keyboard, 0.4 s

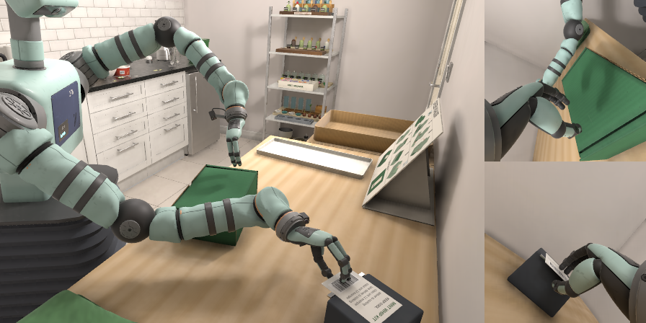R 190 450 486, 42 71 -57, 41 -71 -57, 22, tips 13 22 104, 17 56 105, 3 57 105. L -6 391 882, 20 97 -14, 8 12 99, 40, tips 13 -13 105, 18 -65 106, 3 -66 105. Base. Camera 528, 1 41 91, 100 -2 0

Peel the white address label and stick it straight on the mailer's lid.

R> w1 x5 thumb 0 4 0 index 0 -4 0 middle 0 -4 0
